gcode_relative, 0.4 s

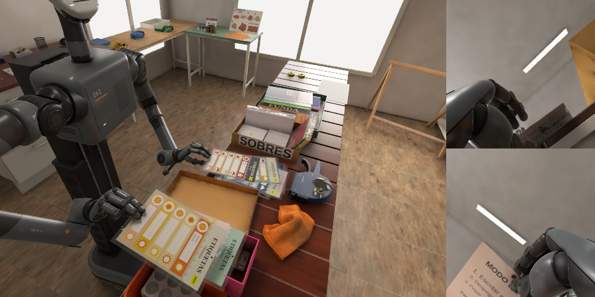R 403 -336 1146, 99 -15 -8, 8 -1 100, 0, tips 17 40 123, 24 53 124, 6 50 124, -14 42 56. L 428 118 957, 99 -2 -16, -16 1 -99, 27, tips 17 -24 123, 26 -69 124, 6 -67 124, -13 -40 67. Base. Camera 685 -645 1662, -18 76 -63, 96 27 4

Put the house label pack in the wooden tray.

T2 G91 G1 X7.7 Y-0.3 Z-0.5 A0.0 B0.0 C0.0 S16.2
T2 M100 (thumb) 0.1 -4.2 0.1
T2 M100 (index) -0.5 5.7 0.0
T2 M100 (middle) 0.0 6.2 0.1
